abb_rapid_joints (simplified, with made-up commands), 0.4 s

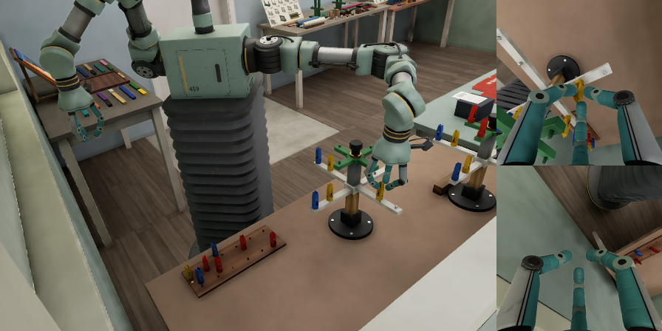R joints 151 -17 145 126 28 54 39, 369 -299 364, 0 0 -100, 37 93 0, 26, tips 0 -21 146, 18 10 146, -19 10 147. L joints 78 82 -80 89 -124 112 15, 384 555 223, -7 -7 -99, 71 70 -10, 18, tips 0 16 144, 15 -5 145, -18 -6 145. Torso joints 415. Base. Camera 1203 399 829, -81 -21 -55, -18 98 -10
T_ROB_R: MoveAbsJ [151.0,-16.7,145.2,125.5,28.4,53.5,39.2], v10, fine, tool0;
T_ROB_R: g_MoveTo 26.2;
T_ROB_R: Set_thumb [0.0,-21.2,146.2];
T_ROB_R: Set_index [18.2,10.2,146.4];
T_ROB_R: Set_middle [-18.6,10.1,146.5];
T_ROB_L: MoveAbsJ [78.2,82.1,-79.8,89.4,-123.8,112.4,15.0], v10, fine, tool0;
T_ROB_L: g_MoveTo 18.0;
T_ROB_L: Set_thumb [0.0,16.4,144.4];
T_ROB_L: Set_index [15.3,-4.5,145.1];
T_ROB_L: Set_middle [-17.6,-6.0,145.1];
Set_torso [414.8];
Set_base [0.0,0.0,0.0];

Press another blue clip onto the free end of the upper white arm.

T_ROB_R: MoveAbsJ [150.9,-16.7,145.2,125.5,28.3,53.6,39.3], v10, fine, tool0;
T_ROB_R: g_MoveTo 25.8;
T_ROB_R: Set_thumb [0.0,-21.3,146.2];
T_ROB_R: Set_index [18.2,10.4,146.4];
T_ROB_R: Set_middle [-18.8,10.3,146.7];
T_ROB_L: MoveAbsJ [90.4,78.5,-79.1,89.6,-133.3,131.6,-2.9], v200, fine, tool0;
T_ROB_L: g_MoveTo 37.2;
T_ROB_L: Set_thumb [0.0,26.4,146.4];
T_ROB_L: Set_index [23.3,-12.5,146.1];
T_ROB_L: Set_middle [-23.6,-13.0,146.1];
Set_base [0.1,0.1,0.0];
